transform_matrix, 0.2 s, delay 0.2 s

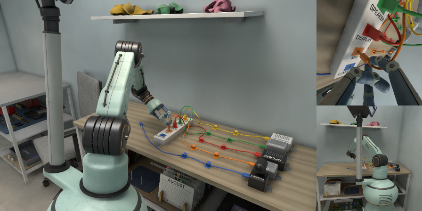R 456 109 84, 1 -77 -64, 0 -64 77, 16, tips 0 29 102, 9 3 148, -10 3 148. Base. Camera -431 -518 622, 73 57 -37, 60 -80 -3
matrix: 1.000 0.000 0.008 0.456 0.006 -0.639 -0.769 0.109 0.005 0.769 -0.639 0.084; gripper: 0.016; thumb: 0.000 0.029 0.102; index: 0.009 0.003 0.148; middle: -0.010 0.003 0.148
base: 0.000 0.000 0.000

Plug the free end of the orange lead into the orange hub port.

matrix: 1.000 0.000 0.008 0.455 0.006 -0.641 -0.768 0.109 0.005 0.768 -0.641 0.076; gripper: 0.013; index: -0.007 -0.003 0.139; middle: 0.007 -0.003 0.139
